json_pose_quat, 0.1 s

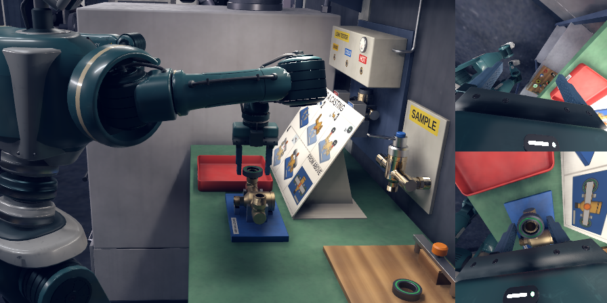R 447 -216 101, 0 0 -100, 68 -73 0, 61. L 370 170 174, -2 1 -100, 89 -46 -2, 110. Base. Camera -455 -892 545, 72 61 -33, 65 -76 3
{"right": {"position": [0.447, -0.216, 0.101], "rotation": [0.001, 0.930, 0.368, -0.001], "gripper": 0.061}, "left": {"position": [0.370, 0.170, 0.174], "rotation": [0.009, -0.855, -0.518, 0.005], "gripper": 0.110}, "base": [0.000, 0.000, 0.000]}

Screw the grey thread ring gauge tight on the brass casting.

{"right": {"position": [0.446, -0.216, 0.101], "rotation": [0.001, 0.930, 0.369, -0.001], "gripper": 0.021}}
